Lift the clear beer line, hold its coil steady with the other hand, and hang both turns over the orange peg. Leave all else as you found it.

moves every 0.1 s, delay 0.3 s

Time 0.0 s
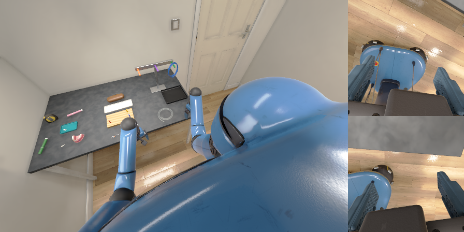C555 R534689385500600500580500561094e535647307 L444683323499600500580500560094e448645246

hold
B502500499
B506499496
B512497492
B517496489
B522495486
B527494483
B531493480
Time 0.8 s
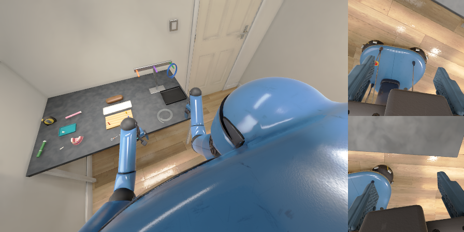C555 R534688386500600500580500561094e535647307 L444682324499600501580500560094e448645246

B533492478
B534492478
B535492477
B535492477
B534492478
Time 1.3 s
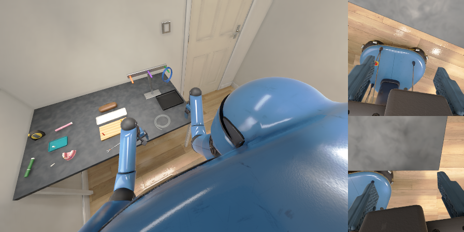C555 R534689385500600500580500561094e535647306 L444683324499600500580500560094e449645244

B531493480
B528494482
B524495484
B519496487
B514497491
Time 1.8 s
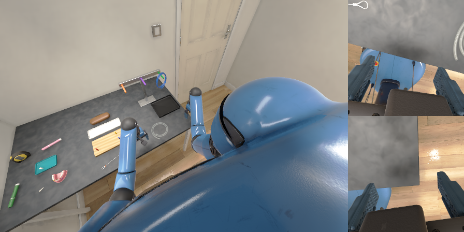C555 R534689385500600500580500561094e535647305 L444683323499600500580501560094e449645244

B508498495
hold
hold
R492499495500499500460
R481501492500497500460
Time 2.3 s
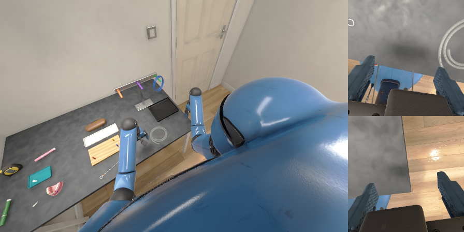C555 R534689385500600500580500561094e535647306 L444683323499600500580501560094e448645246

R470503490500495500460
R463503487500494500460
R460504484500493500466
R459503484500493500500
R458503483500493500500
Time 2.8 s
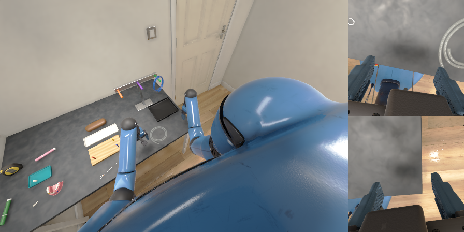C555 R524690382500600500576500565069e533648305 L444683323499600500580501560094e448645246

R457503484500493501500
R458504484500493501500
R458504484500493501500
R459504484500493500500
R462503485500494500500
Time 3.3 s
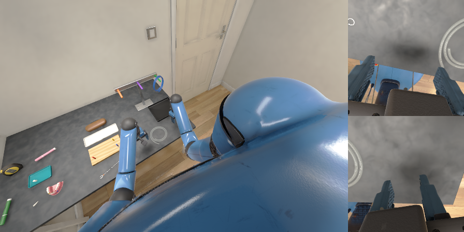C555 R501692373500600500567500575042e527649299 L444683324499600500580501560094e448645247

R470502488500495501500
R478501492500496501500
R488500496
hold
R500500500
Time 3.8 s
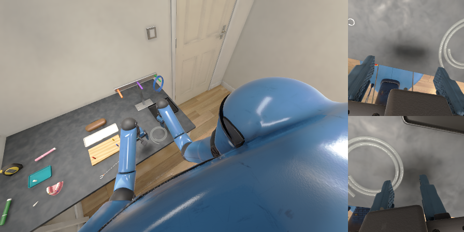C555 R481694365500600501558499582042e522649297 L444683324499600500580500560094e448645247

hold
R500501500500500500494
R500505500
R499511500
R499520500
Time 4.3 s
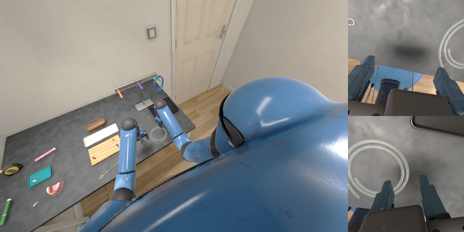C555 R479694364500600501557500582042e521649297 L444683323499600500580500560094e448645246

R499526500
R500524499
R500519499
R500514500
R500510500
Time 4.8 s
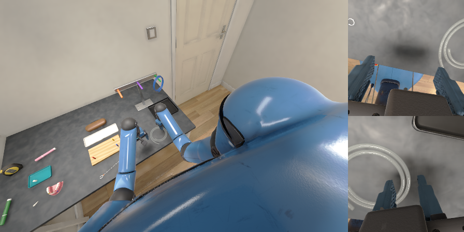C555 R479702364500600500557500582036e521649297 L444683323499600500580500560094e448645246

R500505500
hold
R500500500
R500500500500500500464
hold
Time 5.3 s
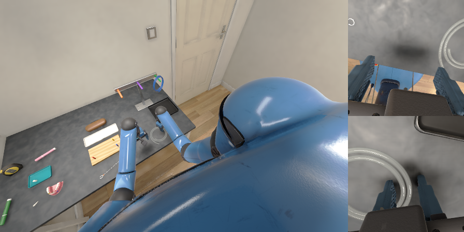C555 R479710364500600501557500582036e521649296 L444683323499600500580500560094e448645246

hold
hold
hold
hold
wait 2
R500494500
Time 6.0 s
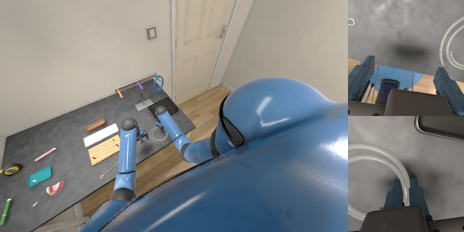C555 R479710364500600500557500582014e521649296 L444683323499600500580500560094e448645246

R500488500
R500480500500499501500
R498473500500498502500
R494466501502495505500
R490460503503491509500
R487459503504488511500
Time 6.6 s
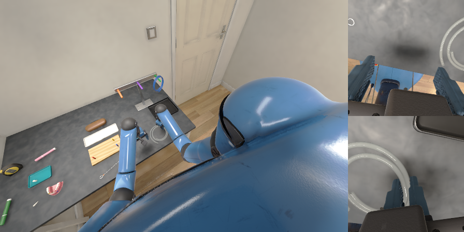C555 R478703364499600501556500583014e521649296 L444683323499600500580500560094e448645246

R486459503504488511500 L500499501501500500462
R486460504504488511500 L496496505504499500500
R484461504504487512500 L492494510507498500500
R481462505505486511500 L489491516511497500500
R478463506505485509500 L486488521515496500500
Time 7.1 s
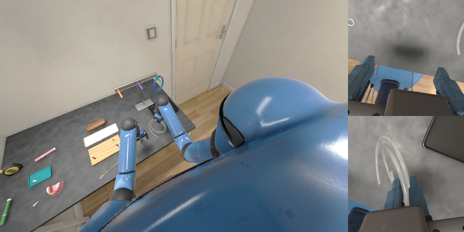C555 R472681366481598506539502592013e522649297 L444682324499600502580500560094e448645246

R474465507506485507500 L484488522516495500500
R472468507506484505500 L483487522517495500500
R470471507506484503500 L483486523517495501500
R468472508507484502500 L484486523517495501500
R466474509508484502500 L484486522517496500500
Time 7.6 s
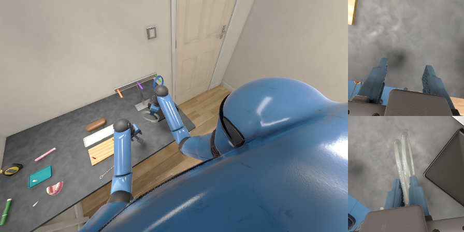C555 R460661369462592508512496599013e518646304 L437677334499597526575484564056e446646244

R466476510508484501500 L483486522517496500500
R466477510507484500500 L483485522517495500500
R466477509507484500500 L483485522517495501500
R467478509508485500500 L484485522517495501500
R469479508507486500500 L483484522517495500500
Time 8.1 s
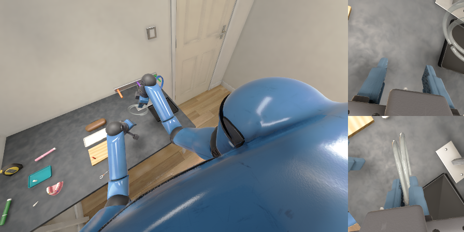C555 R442646374458590508481483597013e507638315 L427669347495583555570464562056e444647241

R476483506505489500500 L480485526517496500500
R483488504504492500500 L478488531515496500500
R491494503 L479494531509497500500
R498498501501499501500 L483500528504499500500
L488502522
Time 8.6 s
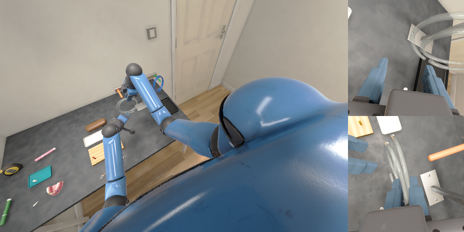C555 R426636379456590507457472586013e495627323 L417661361489562578565446553056e442647240

L492502515
L494501511
R500499499 L495501509
L497500506
hold
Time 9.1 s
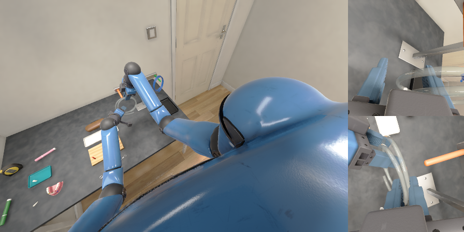C555 R424635379455589508456470585013e493626323 L409661373487557581564442551056e438643249

hold
L500500499500500501460
L500500499500500501460
L501499500500500500460
hold
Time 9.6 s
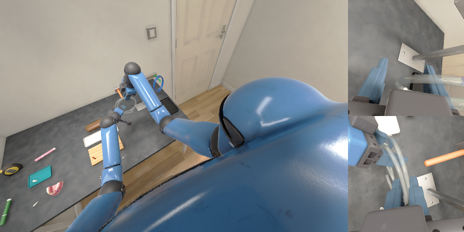C555 R424635379455589508456471585013e493626323 L408661376487557581564442551056e437641252

L500500500
L500500499500500500460
hold
hold
hold
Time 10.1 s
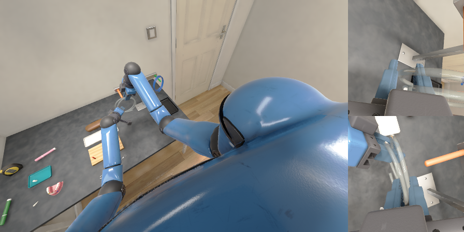C555 R424635379456589508455471585013e493626323 L408661376487557581564443551020e437641252

hold
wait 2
R498498506 L496501504
R494498512 L492501511
R489498519 L487501518
R485498525 L484501522
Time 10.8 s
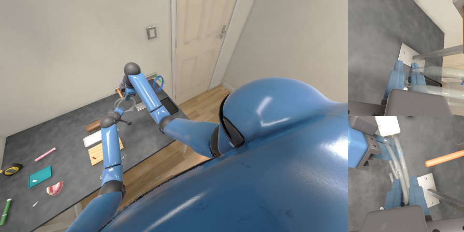C555 R424635379455589508455471585013e493626323 L408661376487557581564443551012e437641252

R483498529 L481501526
R483498530 L479501528
R484500529 L481503526
R487503525 L484506521
R493507515 L490510512
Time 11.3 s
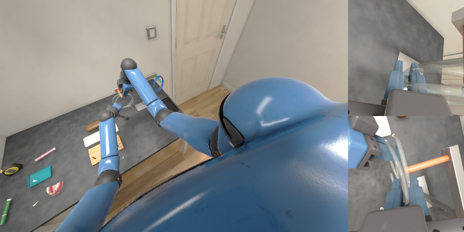C555 R417635389456589507455471585013e489617330 L402661386487557581565443551012e433633263

R498509507 L495513504
R500509502 L498513500
R501507501 L499510498
R501504501 L499507498
hold
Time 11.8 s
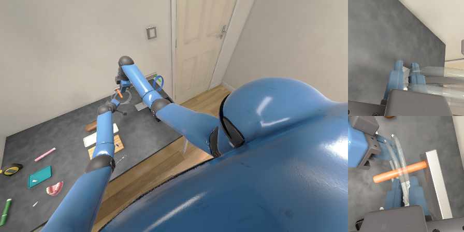C555 R411639399456589507455471585013e486607335 L395665396487557581565443551012e428622273

hold
hold
R502499501500500499521 L499502498500500499540
L499502498500500499540
L498502499500500500540
L499501499500500500533
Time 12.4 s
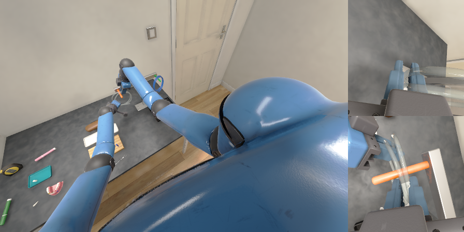C555 R410642400455589507455471585013e486608335 L395667397487557581565443551012e428621274

R500499500
hold
R501497499 L502499497
R504492499 L505500492
R509486498500500501500 L510500486
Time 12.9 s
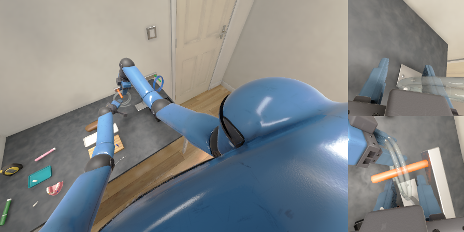C555 R411641400456590507455471585034e486607335 L395668396487558581564443551054e427622274

R514480495501500501500 L516499478
R522481491503500502500 L519496471
R531486487505500504500 L519492465
R537492483506500505500 L517487463
R538496482507500505500 L514483463
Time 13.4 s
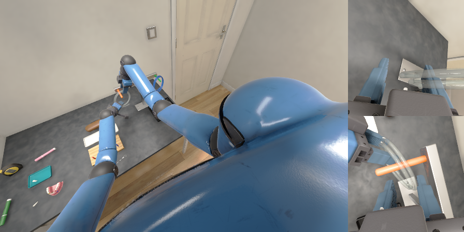C555 R414636399455589508455470584034e488610335 L399668390487558581564443551054e431630266

R536498483507500505500 L510481465
R532498484507500504500 L507481469
R527499487506500503500 L505484476
R520500490504500503500 L503488483
R512500494 L501493490
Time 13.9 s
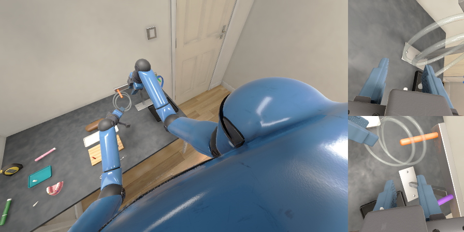C555 R431631391448584518459457580034e500629325 L407662372487557581564443551054e437643248

hold
R500500500500499500500 L500500500
hold
hold
hold
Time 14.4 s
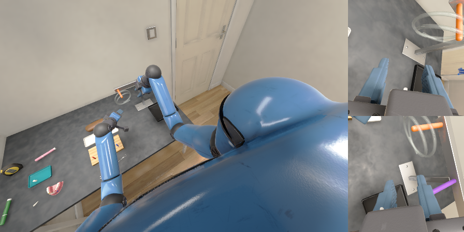C555 R443630386444579525461449577034e507636320 L409655362487557581564443551053e439646242

hold
hold
hold
hold
hold
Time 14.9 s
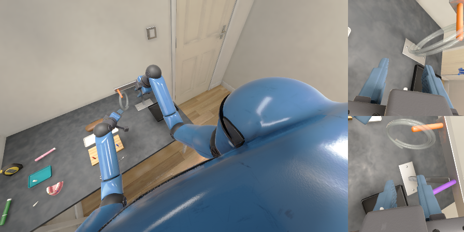C555 R443630386444579524461449576034e507636320 L409655362487557581564443551053e439646242

hold
hold
hold
hold
hold
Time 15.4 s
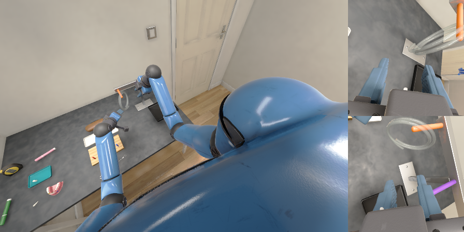C555 R443631386444579524461449576034e507636320 L409655362487558581564443551053e439646242

hold
hold
hold
hold
hold
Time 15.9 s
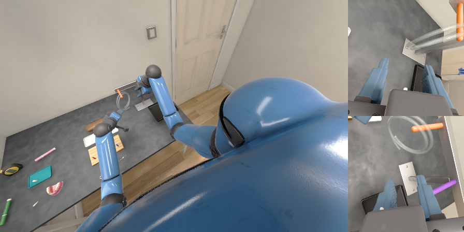C555 R443631386444579524461449576034e507636320 L409655362487558581564443551053e439646242

hold
hold
hold
hold
hold
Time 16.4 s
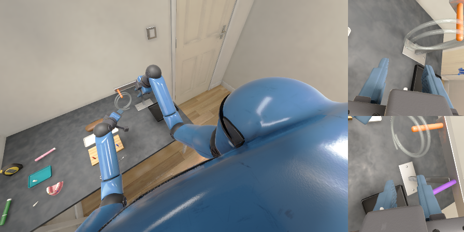C555 R443631386444579524461449576034e507636320 L409655362487558581564443551053e439646242

hold
hold
hold
hold
hold
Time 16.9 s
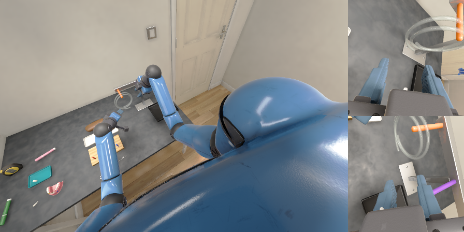C555 R443631386444579524461449576034e507636320 L409655362487558581564443551053e439646242

hold
hold
hold
hold
hold
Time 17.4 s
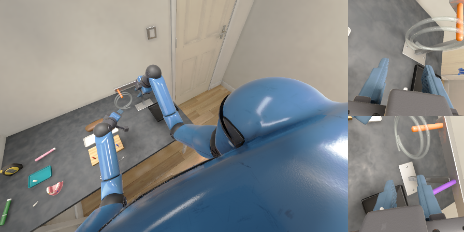C555 R443631386444579524461449576034e507636320 L409655362487558581564443551053e439646242

hold
hold
hold
hold
hold
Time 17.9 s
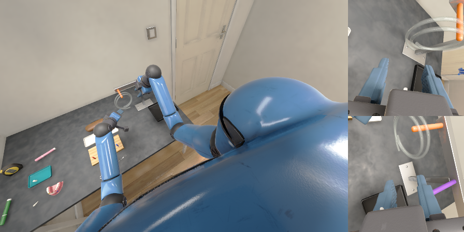C555 R443631386444579524461449576034e507636320 L409655362487558581564443551053e439646242

done
